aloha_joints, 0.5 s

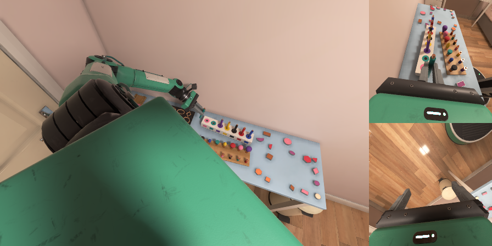R joints -35 104 -4 107 90 -48 21, 409 -559 255, 0 0 -100, 0 100 0, 110. L joints 20 65 -57 77 146 -43 73, 513 426 129, 36 -73 -58, -89 -46 2, 12. Torso joints 866. Base. Head 52 57. Camera 97 55 864, 33 43 -84, 79 -62 0
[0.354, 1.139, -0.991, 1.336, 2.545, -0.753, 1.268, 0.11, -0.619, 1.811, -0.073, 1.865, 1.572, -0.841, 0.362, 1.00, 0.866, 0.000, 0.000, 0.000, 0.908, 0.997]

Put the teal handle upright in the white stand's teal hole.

[0.319, 0.919, -0.809, 1.188, 2.506, -0.856, 1.214, 0.00, -0.611, 1.810, -0.080, 1.867, 1.571, -0.842, 0.363, 1.00, 0.866, 0.000, 0.000, 0.000, 0.908, 0.997]
